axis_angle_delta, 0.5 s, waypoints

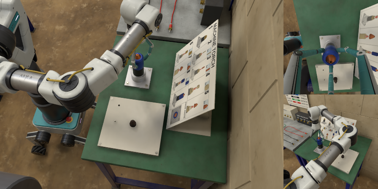R 544 37 983, 1 -1 -100, 81 -59 1, 47, tips 0 -29 199, 25 14 199, -27 17 199. Camera 670 -634 1912, -8 47 -88, 99 13 -2

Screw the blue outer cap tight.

position: -0.1 0.0 0.0; rotation: 0.00 0.00 -1.00 70.0; gripper: 3.2; thumb: 0.0 1.7 -0.4; index: -2.2 -1.2 -0.7; middle: 2.1 -1.7 -0.7
